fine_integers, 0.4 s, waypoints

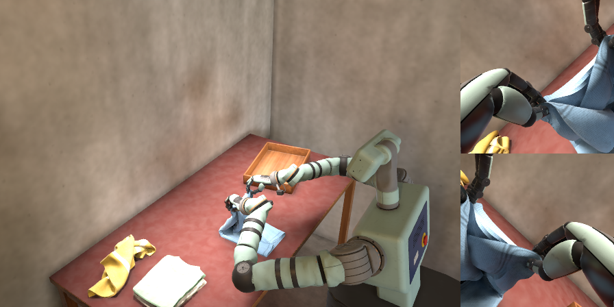R 624 -73 151, 42 19 -89, 88 13 45, 0, tips 13 37 102, 17 48 105, 3 49 104. L 625 61 152, 42 -18 -89, -88 13 -45, 0, tips 13 -35 103, 16 -48 105, 3 -47 105. Base. Camera -127 1127 1151, 50 -71 -50, -82 -57 -2
62432,-7344,15130,18424,21895,6310,0,1298,3684,10180,1664,4840,10472,335,4896,10418,62501,6149,15167,-18392,21916,-6277,0,1332,-3547,10271,1646,-4821,10511,338,-4709,10509,0,0,0

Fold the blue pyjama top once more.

58765,-7305,13704,17884,21068,7173,0,1498,5210,9458,1655,3380,9846,374,4321,10142,58828,6213,13751,-17808,21133,-7306,0,1539,-5250,9435,1710,-3426,9873,358,-3970,10166,3,-1,0
